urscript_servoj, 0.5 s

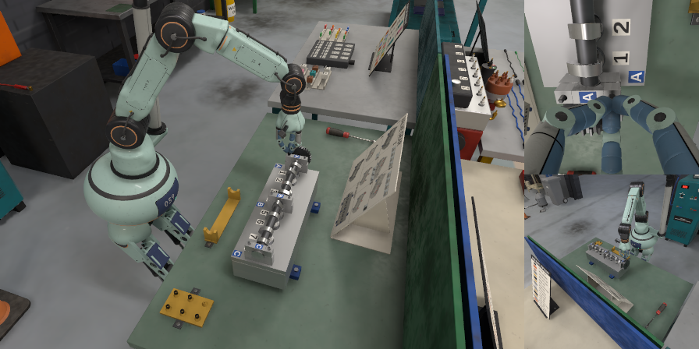R joints -20 21 95 -4 56 -127, 465 172 206, 0 -1 -100, -86 51 0, 0, tips 0 -7 148, 7 4 148, -7 4 148. Torso joints 266. Base. Camera 714 -770 945, -26 70 -66, 94 33 -2
servoj([-0.3560, 0.3707, 1.6544, -0.0664, 0.9845, -2.2190])
rq_move(255)
set_thumb([0.000, -0.007, 0.148])
set_index([0.007, 0.004, 0.148])
set_middle([-0.007, 0.004, 0.148])
set_torso([0.266])
set_base([0.000, 0.000, 0.0000])

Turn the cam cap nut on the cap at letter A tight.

servoj([-0.3555, 0.3830, 1.6628, -0.0680, 0.9629, -2.7322])
set_thumb([0.000, -0.001, 0.145])
set_index([-0.001, 0.000, 0.144])
set_middle([0.000, 0.000, 0.144])
